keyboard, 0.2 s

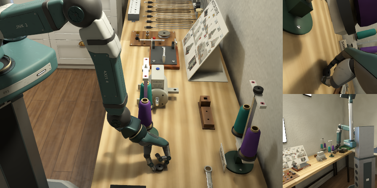R 62 833 703, 14 90 -42, 95 0 32, 14, tips 15 27 124, 15 68 125, 6 43 74. Base. Camera 848, 0 60 80, 100 0 0

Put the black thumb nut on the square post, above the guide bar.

> x14 thumb 1 4 -2 index 1 -4 -2 middle 0 0 -3
